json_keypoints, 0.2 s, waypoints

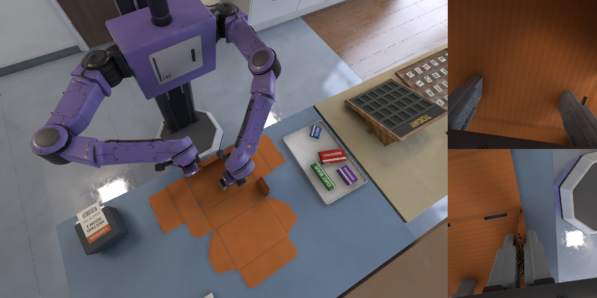R 458 -157 56, 1 0 -100, -100 3 -1, 12. L 575 -22 15, 0 0 -100, 3 100 0, 94. Base. Camera 703 -188 835, -30 23 -93, 53 85 4
{"right": {"points": [457.4, -156.6, 175.9, 474.4, -157.6, 56.0, 442.5, -156.5, 55.7]}, "left": {"points": [574.6, -22.3, 134.9, 576.9, 34.3, 14.8, 573.4, -79.3, 15.0]}, "base": [0.0, 0.0, 0.000]}

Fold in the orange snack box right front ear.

{"right": {"points": [433.8, -191.9, 200.4, 500.5, -194.0, 88.8, 401.7, -191.1, 74.4]}, "left": {"points": [574.5, -22.7, 123.3, 576.8, 34.4, 3.4, 572.7, -79.5, 3.2]}, "base": [0.1, 0.0, 0.000]}
